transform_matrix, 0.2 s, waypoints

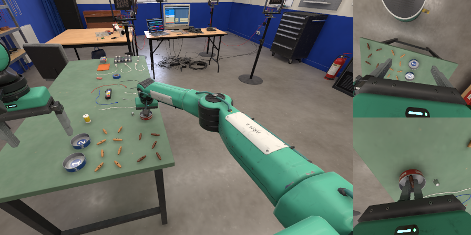R 874 -104 21, 33 7 -94, 7 99 10, 10. L 521 198 281, 0 0 -100, 0 100 0, 110. Camera 138 -27 573, 74 -26 -63, -33 -94 0
right matrix: -0.940 0.066 0.334 0.874 0.094 0.993 0.069 -0.104 -0.327 0.097 -0.940 0.021; gripper: 0.010
left matrix: -1.000 -0.002 -0.002 0.521 -0.002 1.000 -0.001 0.198 0.002 -0.001 -1.000 0.281; gripper: 0.110

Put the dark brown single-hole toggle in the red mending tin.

right matrix: -0.940 0.066 0.335 0.874 0.094 0.993 0.069 -0.103 -0.328 0.097 -0.940 0.021; gripper: 0.000
left matrix: -1.000 -0.002 -0.001 0.521 -0.002 1.000 0.000 0.198 0.001 0.000 -1.000 0.281
